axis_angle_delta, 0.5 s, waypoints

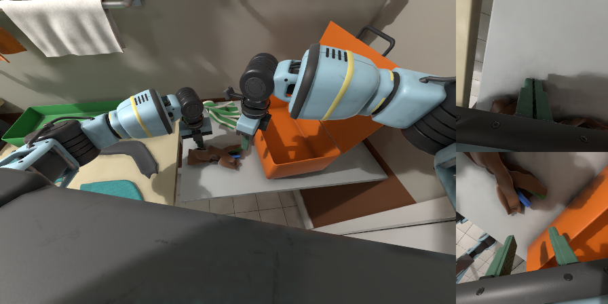R 483 -7 919, 1 -1 -100, 95 -30 1, 50. L 527 186 793, 0 0 -100, 38 -93 0, 2. Base. Head 9 57. Camera 179 11 1307, 53 9 -84, 16 -99 0

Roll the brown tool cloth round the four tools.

right position: 0.0 0.0 0.0
left position: -1.4 0.2 3.3; rotation: -0.07 0.22 -0.97 1.6; gripper: 0.1
base: 0.0 0.0 0.0
head: -0.1 0.0
